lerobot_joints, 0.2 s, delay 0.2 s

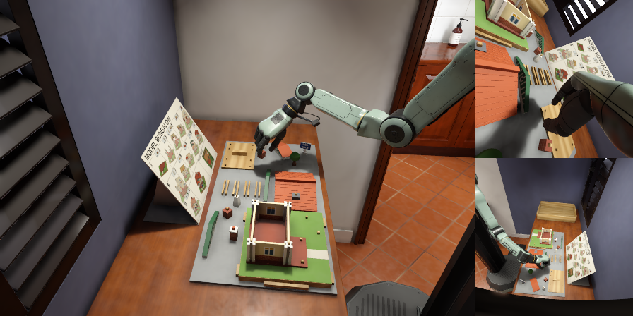R joints 25 20 78 38 -76 -86, 670 -139 103, 27 -11 -96, 60 80 8, 21, tips 19 28 148, 20 84 150, 8 52 89, -13 49 80. Torso joints 811. Base. Camera 419 915 809, 27 -78 -57, -95 -32 -1
{"j1.pos": 25.5, "j2.pos": 20.1, "j3.pos": 78.1, "j4.pos": 38.4, "j5.pos": -75.6, "j6.pos": -85.8, "grip.pos": 19, "thumb_x.pos": 19.4, "thumb_y.pos": 27.7, "thumb_z.pos": 148.5, "index_x.pos": 20.1, "index_y.pos": 84.3, "index_z.pos": 150.3, "middle_x.pos": 8.1, "middle_y.pos": 52.3, "middle_z.pos": 89.3, "ring_x.pos": -13.3, "ring_y.pos": 48.5, "ring_z.pos": 79.7, "t1.pos": 810.7, "forward.pos": 0.0, "left.pos": 0.0, "turn_left.pos": 0.0}

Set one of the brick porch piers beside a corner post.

{"j1.pos": 30.7, "j2.pos": 31.3, "j3.pos": 57.9, "j4.pos": 42.9, "j5.pos": -75.4, "j6.pos": -104.4, "grip.pos": 18, "thumb_x.pos": 19.7, "thumb_y.pos": 28.3, "thumb_z.pos": 148.3, "index_x.pos": 19.9, "index_y.pos": 84.6, "index_z.pos": 150.3, "middle_x.pos": 8.0, "middle_y.pos": 52.5, "middle_z.pos": 89.1, "ring_x.pos": -13.3, "ring_y.pos": 48.5, "ring_z.pos": 79.8, "t1.pos": 810.7, "forward.pos": 0.1, "left.pos": 0.0, "turn_left.pos": 0.0}
